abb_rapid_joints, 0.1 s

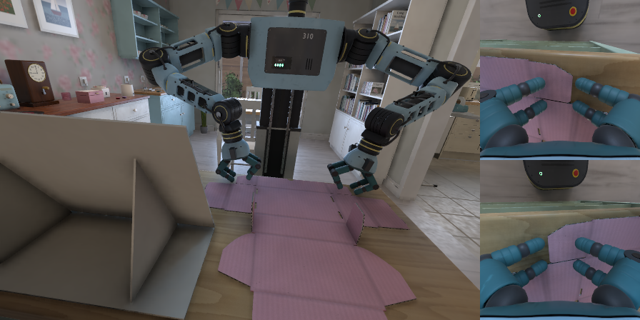R joints 54 58 -91 119 62 -60 -23, 347 -148 4, 1 24 -97, 5 97 24, 37, tips 19 -26 111, 19 26 111, -19 26 111, -19 -26 111. L joints 54 59 -88 115 68 -60 -36, 363 168 4, -1 -24 -97, 5 97 -24, 37, tips 19 27 111, 19 -26 111, -19 -26 111, -19 26 110. Torso joints 757. Base. Camera 958 -128 323, -92 -4 -38, -7 100 5
T_ROB_R: MoveAbsJ [53.8,57.9,-91.0,118.9,62.4,-59.7,-23.2], vmax, fine, tool0;
T_ROB_R: g_MoveTo 36.6;
T_ROB_R: Set_thumb [18.6,-26.4,110.8];
T_ROB_R: Set_index [18.6,26.4,110.9];
T_ROB_R: Set_middle [-18.6,26.4,110.9];
T_ROB_R: Set_ring [-18.6,-26.0,111.1];
T_ROB_L: MoveAbsJ [53.6,59.0,-88.4,114.9,68.0,-60.2,-35.8], vmax, fine, tool0;
T_ROB_L: g_MoveTo 36.5;
T_ROB_L: Set_thumb [18.6,26.6,110.9];
T_ROB_L: Set_index [18.6,-26.1,111.0];
T_ROB_L: Set_middle [-18.6,-26.1,111.0];
T_ROB_L: Set_ring [-18.6,26.0,110.3];
Set_torso [756.8];
Set_base [0.0,0.0,0.0];

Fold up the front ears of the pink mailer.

T_ROB_R: MoveAbsJ [53.5,56.7,-91.4,118.2,61.5,-59.4,-22.3], vmax, fine, tool0;
T_ROB_R: g_MoveTo 36.8;
T_ROB_R: Set_thumb [18.6,-25.7,110.8];
T_ROB_R: Set_index [18.6,26.1,111.1];
T_ROB_R: Set_middle [-18.6,26.1,111.1];
T_ROB_R: Set_ring [-18.6,-26.0,111.2];
T_ROB_L: MoveAbsJ [53.7,57.7,-89.2,114.2,67.1,-59.8,-34.8], vmax, fine, tool0;
T_ROB_L: g_MoveTo 36.7;
T_ROB_L: Set_thumb [18.6,25.9,110.4];
T_ROB_L: Set_index [18.6,-25.7,110.7];
T_ROB_L: Set_middle [-18.6,-25.7,110.7];
T_ROB_L: Set_ring [-18.6,27.2,111.0];
Set_base [0.0,-0.1,0.0];
